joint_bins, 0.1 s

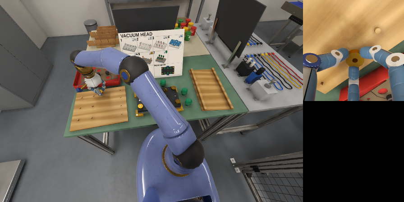R joints -30 51 25 62 -21 70 34, 502 400 45, 1 0 -100, 95 32 1, 23, tips 0 -17 146, 18 10 147, -18 11 146. Torso joints 445. Base. Head -9 57. Camera 9 141 636, 53 -8 -84, -15 -99 0

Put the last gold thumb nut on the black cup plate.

135 123 138 130 123 133 97 15 128 128 128 128 128 128 128 128 128 128 128 128 128 128 128
